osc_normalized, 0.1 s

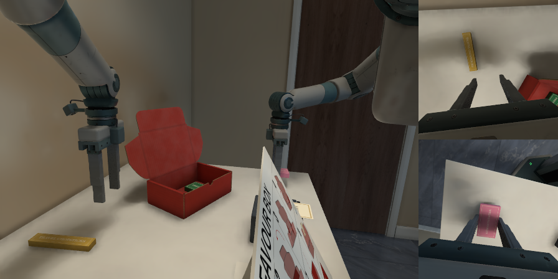R 456 -300 52, 0 0 -100, -51 86 0, 54. L 631 280 118, 0 0 -100, 54 -84 0, 66. Base. Camera 62 590 393, 61 -76 -23, -77 -63 2

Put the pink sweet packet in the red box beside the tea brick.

[0.053, 0.106, 0.069, 0.001, 0.000, -0.041, 0.20, 0.000, 0.000, 0.000, 0.000, 0.000, 0.000, -0.04, 0.000, 0.000, 0.000]
